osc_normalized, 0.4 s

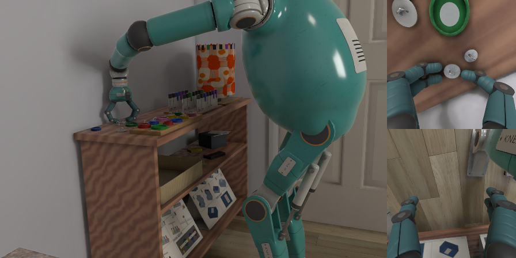R 107 -232 265, 0 1 -100, -3 100 1, 126, tips 0 -75 146, 12 74 147, -12 74 147. L 606 230 722, 0 0 -100, 48 88 0, 32, tips 0 25 129, 12 -24 131, -12 -24 130. Base. Camera -443 1325 995, 53 -82 -20, -84 -54 -3

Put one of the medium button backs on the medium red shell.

[0.000, 0.000, 0.000, 0.000, 0.000, 0.000, -1.00, 0.000, 0.000, 0.000, 0.000, 0.000, 0.000, 0.000, 0.000, 0.000, 0.000, 0.000, 0.000, 0.000, 0.000, 0.000, 0.69, 0.000, -0.041, 0.002, 0.000, 0.050, 0.001, 0.000, 0.045, 0.001, 0.000, 0.000, 0.000]
